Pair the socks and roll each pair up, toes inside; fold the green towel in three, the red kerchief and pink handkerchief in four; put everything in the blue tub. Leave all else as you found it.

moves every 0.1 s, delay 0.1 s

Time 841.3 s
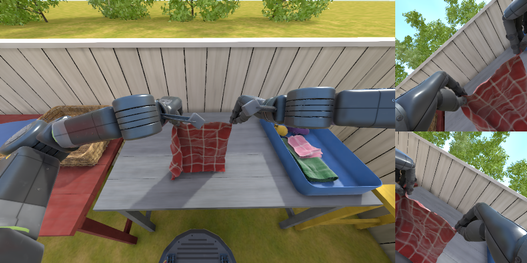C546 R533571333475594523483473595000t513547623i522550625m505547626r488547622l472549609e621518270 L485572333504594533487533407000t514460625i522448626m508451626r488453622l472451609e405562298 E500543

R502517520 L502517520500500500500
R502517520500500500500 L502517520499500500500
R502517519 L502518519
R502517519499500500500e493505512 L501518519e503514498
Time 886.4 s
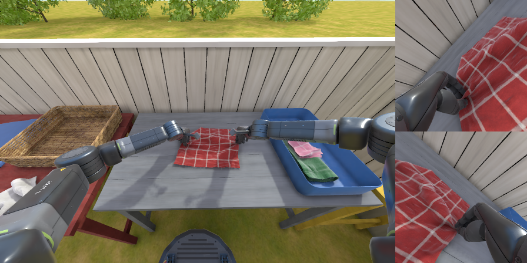C546 R557636364499600499495501600000t514546623i522553626m504547624r487547621l472549609e609548293 L484644369500600499478499402006t515464624i521441625m504445625r487453621l472448609e416584296 E500543

R500498499 Lt500494500i500505500m500505500
Lt500492500i500506500m500506500
Lt500496499i500507499m500502499
Li500509498
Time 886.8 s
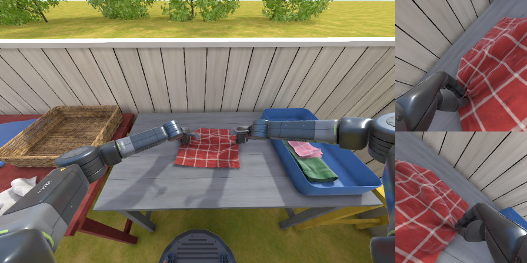C546 R557636364499600500495500600000t514546623i522553626m504547624r487547621l472549609e610548293 L484644369500600500478500403001t515463626i521444627m504449626r487453621l472451610e416584297 E500543

Lt500491497i500506498m500503498
Lt502477492i499512495m501507497
Lt503465485i498518492m501510496
Lt505459480i498521490m501512494
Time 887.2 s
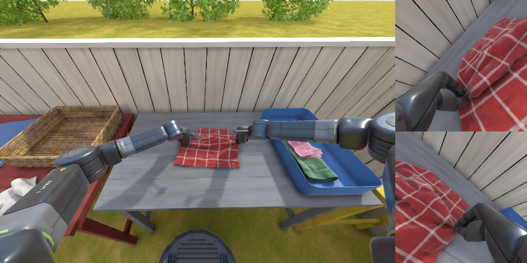C546 R557636364499600499495500600000t514546623i522553626m504547624r487547621l472549609e610548293 L484644369500600499478499402000t515462626i521446626m504449626r487453621l472451610e416584297 E500543

hold
hold
hold
Lt504462480i497523489
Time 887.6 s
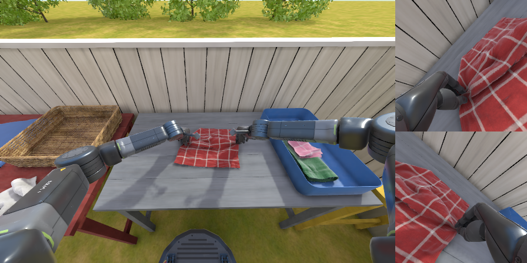C546 R557636364499600500495500600000t514546623i522553626m504547624r487547621l472549609e610548293 L484644369500600499478499403000t516459625i522445627m502451626r487453621l472451610e416584297 E500543

L498503498
L498502498
hold
L499501498
L499500498
L499499498
L499497498
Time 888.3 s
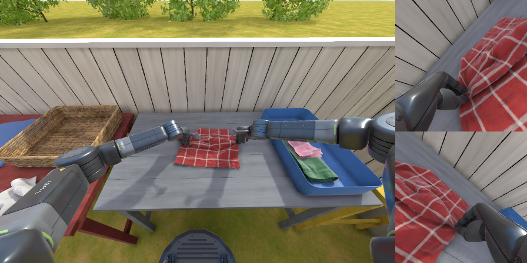C546 R557636363499600499495501600000t514546623i522553626m504547624r487547621l472549609e610548292 L484644368500600499478499402000t517459625i523445627m502451626r487453621l472451610e416584296 E500543

L499494499
L500491499
L500489499
hold
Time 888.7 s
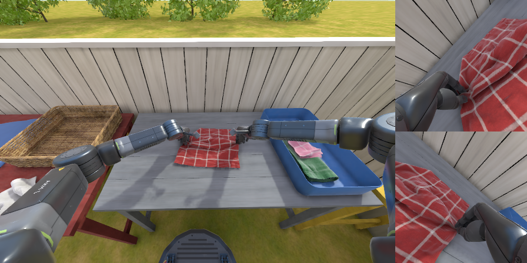C546 R557636363499600499495501600000t514546623i522553626m504547624r487547621l472549609e610548292 L484642368500600499478499402000t517458625i523445627m502452625r487453621l472451610e416583296 E500543

hold
hold
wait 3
L500499499
hold
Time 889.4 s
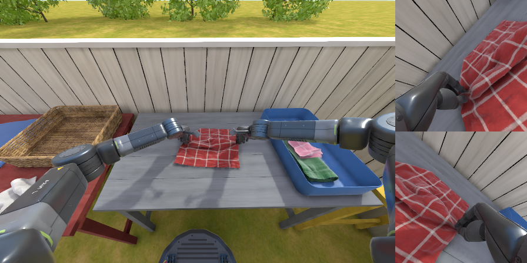C546 R557636363499600499495500600000t514546623i522553626m504547624r487547621l472549609e610548292 L484640368500600499478499402000t517458625i523445627m502452625r487453621l472451610e415583297 E500543

hold
R499498499 L499498499
R498495499 L499494499501499500500
R497491500501500500500 L498489499502498500500
R496485501502500500500 L497483499503498500500
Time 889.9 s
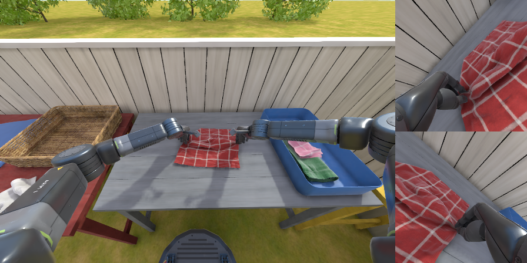C546 R557635363499600499495501600000t514546623i522553626m504547624r487547621l472549609e610548292 L484640368500600499478499402000t517458625i523445627m502452625r487453621l472451610e415583297 E500543

R495482501503500500500 L496479499503497499500
R494479500503499500500 L495477500503496499500
R494479501503500500500 L494477500503496500500
R494479502503500500500 L494477500503497500500
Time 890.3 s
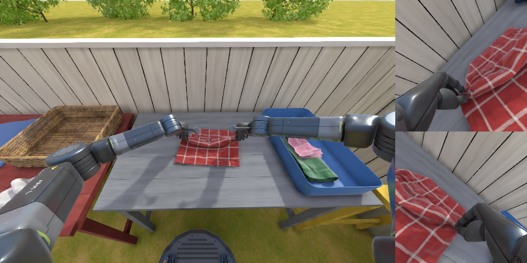C546 R555628364499600503494497600000t514546623i522553626m504547624r487547621l472549609e611546291 L483632368501600504483504402000t517458625i523444627m502452625r487453621l472451610e413581296 E500543

R494479502503500500500e499490500 L494477500503498499500e492490500
R493478502504500500500e498489500 L493478499504498499500e491490500
R492479502504500500500 L492478499504498499500
R492479503504500500500 L492478499504498500500
